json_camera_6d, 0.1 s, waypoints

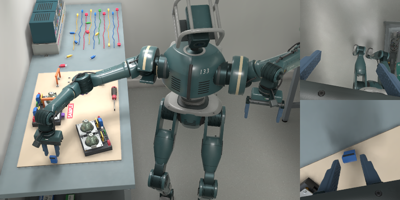R -434 235 1776, 0 79 62, -99 -6 9, 40. L 437 65 1564, 1 79 61, -97 -13 18, 110. Base. Camera 1339, -1 -79 -61
{"right": {"position": [-0.434, 0.235, 1.776], "rotation": [-0.108, 0.613, -0.783, -0.994, -0.062, 0.088], "gripper": 0.040}, "left": {"position": [0.437, 0.065, 1.564], "rotation": [-0.223, 0.599, -0.769, -0.975, -0.131, 0.180], "gripper": 0.110}, "base": [0.000, 0.000, 0.000]}

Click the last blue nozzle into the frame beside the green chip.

{"right": {"position": [-0.434, 0.245, 1.784], "rotation": [-0.114, 0.611, -0.784, -0.994, -0.068, 0.091], "gripper": 0.040}, "left": {"position": [0.437, 0.065, 1.564], "rotation": [-0.223, 0.599, -0.769, -0.975, -0.131, 0.180], "gripper": 0.110}, "base": [0.000, 0.000, 0.000]}
